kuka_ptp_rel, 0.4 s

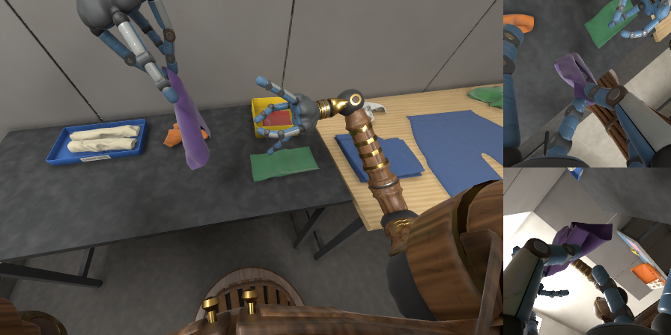R joints 68 40 -65 117 115 -79 -140, 566 -124 228, 0 99 -17, -100 0 0, 30, tips 0 -25 179, 146 0 157, 0 24 179, -146 0 158. L joints 45 99 -55 109 -62 99 -5, 560 97 429, 0 -34 -94, 17 -92 34, 0, tips 0 8 180, 116 0 177, -2 -10 180, -116 0 177. Torso joints 264. Base. Head -10 54. Camera 108 -13 648, 58 -10 -81, -17 -99 0

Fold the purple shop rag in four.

R: PTP_REL {A1 -0.85, A2 0.12, A3 0.05, A4 0.36, A5 -0.51, A6 0.81, A7 0.64}
R: GRIP(30.1)
L: PTP_REL {A1 -0.01, A2 0.09, A3 -0.03, A4 -0.20, A5 0.08, A6 0.13, A7 -16.10}
